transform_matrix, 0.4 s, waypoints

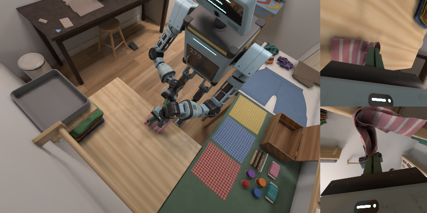R 441 31 837, 92 38 2, -34 82 -46, 3. L 576 42 831, 36 -37 -85, 8 -90 42, 2. Base. Camera 879 252 1709, -42 -24 -87, -70 70 14
right matrix: 0.189 -0.335 0.923 0.441 -0.419 0.823 0.384 0.031 -0.888 -0.459 0.015 0.837; gripper: 0.003
left matrix: 0.929 0.076 0.363 0.576 0.219 -0.903 -0.371 0.042 0.299 0.424 -0.855 0.831; gripper: 0.002
base: 0.000 0.000 0.000

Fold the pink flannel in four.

right matrix: 0.283 -0.293 0.913 0.437 -0.632 0.660 0.407 0.063 -0.722 -0.692 0.002 0.822; gripper: 0.001
left matrix: 0.920 0.093 0.381 0.573 0.269 -0.857 -0.440 0.066 0.285 0.508 -0.813 0.816; gripper: 0.000
